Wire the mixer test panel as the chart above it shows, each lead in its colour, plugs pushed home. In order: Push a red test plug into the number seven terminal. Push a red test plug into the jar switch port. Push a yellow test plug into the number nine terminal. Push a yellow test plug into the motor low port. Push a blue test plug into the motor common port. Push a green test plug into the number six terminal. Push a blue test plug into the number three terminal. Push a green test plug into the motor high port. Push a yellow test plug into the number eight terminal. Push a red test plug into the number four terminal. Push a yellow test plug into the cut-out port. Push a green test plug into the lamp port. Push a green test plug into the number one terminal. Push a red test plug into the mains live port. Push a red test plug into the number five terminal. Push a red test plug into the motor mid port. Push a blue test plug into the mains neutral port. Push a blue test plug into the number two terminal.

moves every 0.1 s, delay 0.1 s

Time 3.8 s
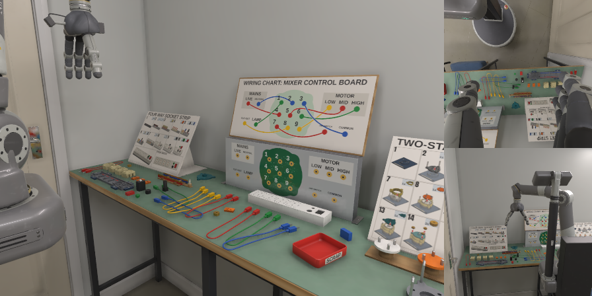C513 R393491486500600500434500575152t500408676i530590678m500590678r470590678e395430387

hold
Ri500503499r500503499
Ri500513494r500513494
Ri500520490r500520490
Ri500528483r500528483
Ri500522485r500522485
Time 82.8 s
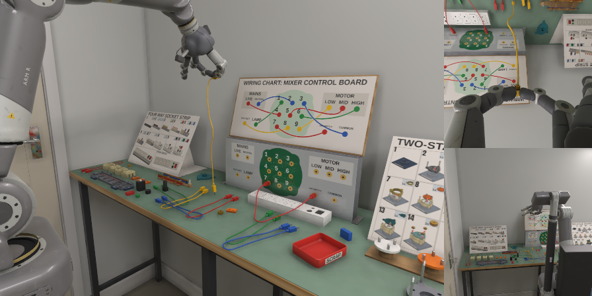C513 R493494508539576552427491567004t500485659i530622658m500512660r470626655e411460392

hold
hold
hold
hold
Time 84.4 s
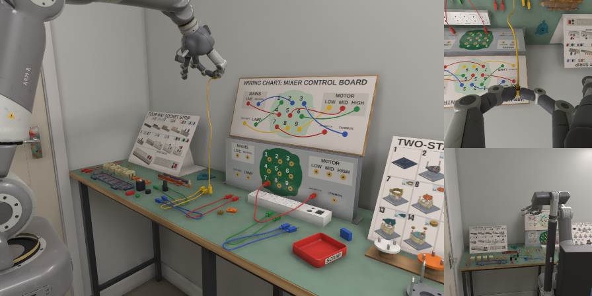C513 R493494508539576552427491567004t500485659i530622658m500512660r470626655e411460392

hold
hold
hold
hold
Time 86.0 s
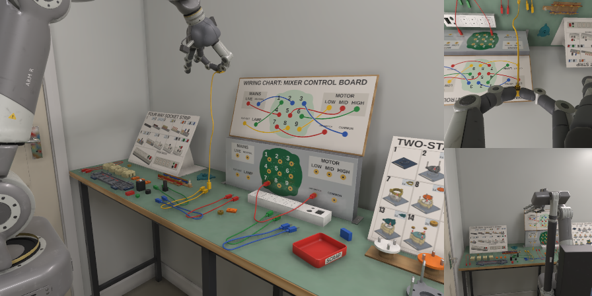C513 R499488500535580549426491567004t500485659i530622658m500512660r470626655e415461393

R516493479498500502500
R516494478498500502500
R516496478
R516498478499500501500
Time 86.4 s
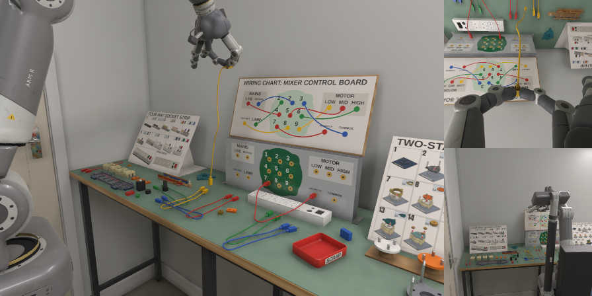C513 R505486491533581547426491567004t500485659i530622658m500512660r470626655e417461391

R516499477498500501500
R517501477
R516502478499500501500
R516503477
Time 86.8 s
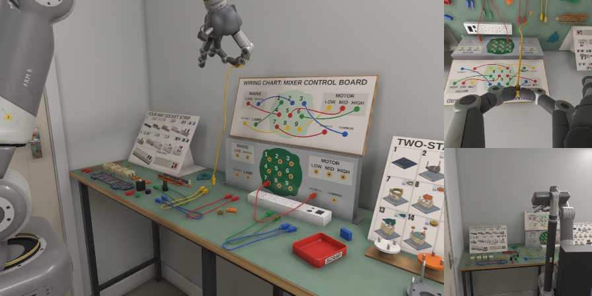C513 R513486481532583546426491567004t500485659i530622658m500512660r470626655e419461389

R516504478
R515505479499500501500
R514507480
R512508484
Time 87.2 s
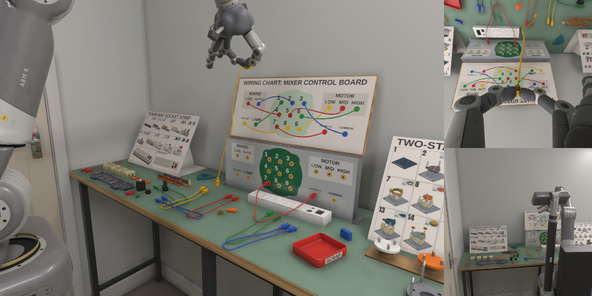C513 R519488472531583545426491567004t500485659i530622658m500512660r470626655e420461387

R510507487
R507506490
R505507493
R501508495499500500500
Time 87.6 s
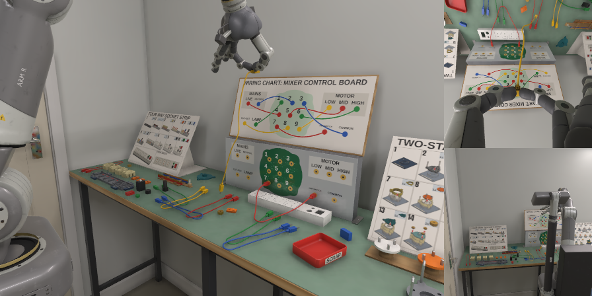C513 R523492467531584545426491567004t500485659i530622658m500512660r470626655e420461386

R498510496499500501500
R494512494498500502500
R492514491498500502500
R488515486497500502500
